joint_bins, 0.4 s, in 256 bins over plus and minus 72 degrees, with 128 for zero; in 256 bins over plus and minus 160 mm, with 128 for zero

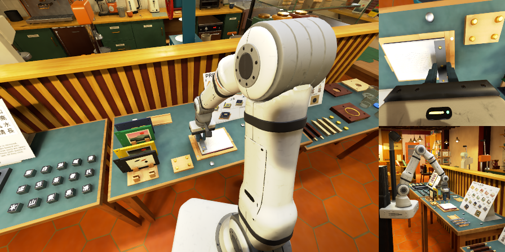R joints -24 21 124 0 35 -1, 444 173 65, 0 0 -100, -43 90 0, 23. Torso joints 466. Base. Head 9 49. Camera 1 162 667, 65 10 -75, 16 -99 0

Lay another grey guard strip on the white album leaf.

128 130 128 128 126 128 0 128 128 128 128 128 128
